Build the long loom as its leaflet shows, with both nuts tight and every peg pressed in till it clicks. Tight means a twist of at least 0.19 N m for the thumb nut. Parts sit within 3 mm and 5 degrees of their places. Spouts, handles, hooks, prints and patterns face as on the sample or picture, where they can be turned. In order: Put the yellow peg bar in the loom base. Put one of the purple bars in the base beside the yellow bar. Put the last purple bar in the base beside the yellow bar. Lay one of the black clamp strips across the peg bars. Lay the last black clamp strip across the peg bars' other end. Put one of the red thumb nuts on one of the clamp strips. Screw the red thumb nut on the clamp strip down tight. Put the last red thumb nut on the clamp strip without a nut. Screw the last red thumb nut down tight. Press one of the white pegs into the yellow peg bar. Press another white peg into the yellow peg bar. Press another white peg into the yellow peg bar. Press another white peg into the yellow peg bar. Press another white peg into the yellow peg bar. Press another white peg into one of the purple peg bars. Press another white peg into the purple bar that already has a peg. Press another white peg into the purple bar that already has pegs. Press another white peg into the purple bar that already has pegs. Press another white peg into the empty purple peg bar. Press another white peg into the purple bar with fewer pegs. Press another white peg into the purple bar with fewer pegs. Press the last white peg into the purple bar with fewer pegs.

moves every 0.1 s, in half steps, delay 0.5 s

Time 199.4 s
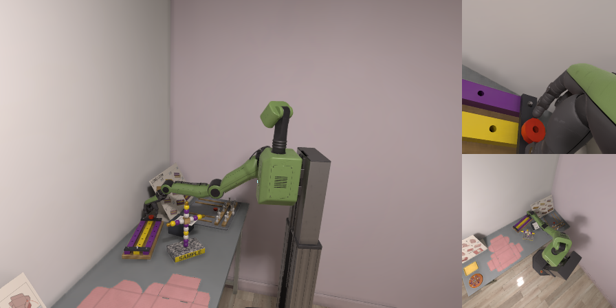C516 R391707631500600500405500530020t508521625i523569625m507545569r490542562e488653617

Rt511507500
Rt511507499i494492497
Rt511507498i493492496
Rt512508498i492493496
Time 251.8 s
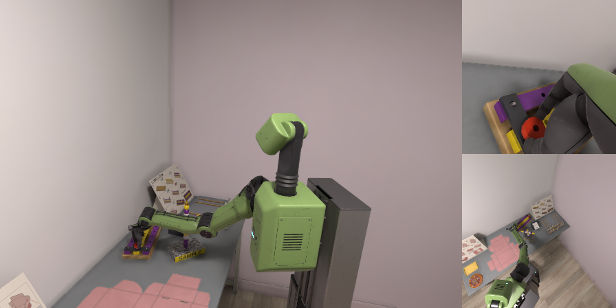C516 R395706556499600500438500579015t515525624i515566625m507545566r490542558e484657523

hold
Rt501508498m500500499r500501499
Ri502492498m500500499
Rt501511497i502489497m500500501r500500501
Rt500499500i500500499m500500502r500499502
Rt500495500i500505500m500500503r500499503
Rt495496500i504504500m500500503
Rt489499500i511501500m500500503r500499502
Rt484505500i515495500r500499502
Rt485508500i514492500m500500502
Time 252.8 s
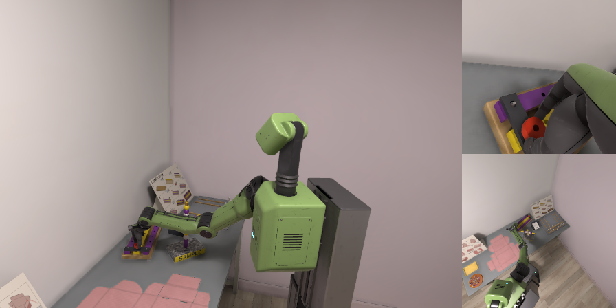C516 R395707556500600500438500579014t515526624i515566625m507545564r490543557e484657523

Rt493509500i507491500
Rt502511500i498490499r500500501
Rt510513500i493487497m500500501
Rt512508500i493490497r500500501
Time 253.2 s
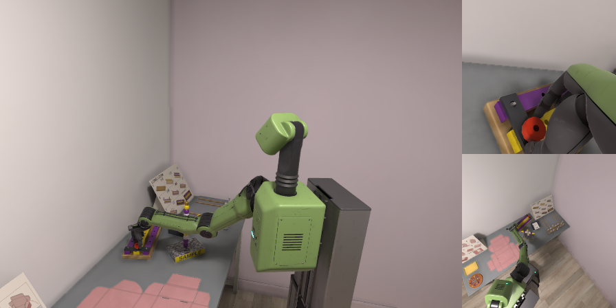C516 R395706556499600500438500579020t510522624i520569625m507544568r490542560e484657523

Ri494491497m500500501r500500501
Rt511506499i494492496
Rt511507499i493492496m500500501
Rt512508498i492492496
